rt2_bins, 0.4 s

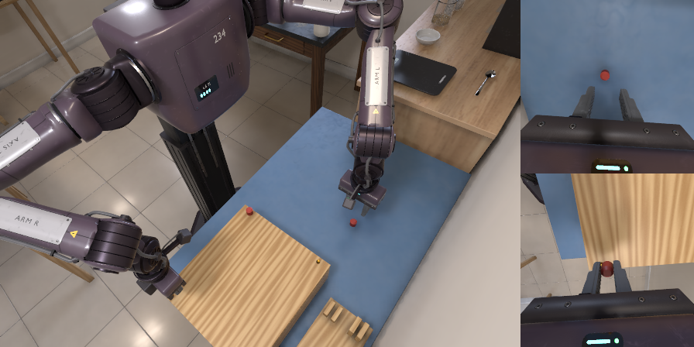R 286 -381 154, 0 0 -100, 100 1 0, 19. L 498 106 86, 0 0 -100, -100 -1 0, 40. Base. Camera 653 -364 901, -45 39 -80, 75 65 -10

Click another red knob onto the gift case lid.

0 117 111 118 128 128 128 255 133 122 107 128 128 128 163 128 128 128
